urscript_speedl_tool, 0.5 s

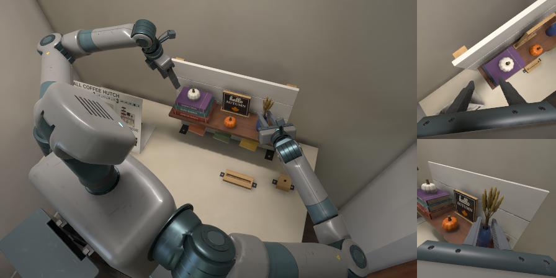R 209 856 692, -16 37 92, 99 0 17, 29. L -172 783 825, 19 97 17, 66 0 -75, 72. Base. Camera 1200, -2 83 56, 100 2 0

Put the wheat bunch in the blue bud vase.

speedl(in_tool([0.001, 0.001, -0.034, 0.00, 0.00, 0.00]), a=5) # right
rq_move(196) # right
speedl(in_tool([0.000, 0.000, 0.000, 0.00, 0.00, 0.00]), a=5) # left
rq_move(111) # left
set_base([0.000, 0.000, 0.000])
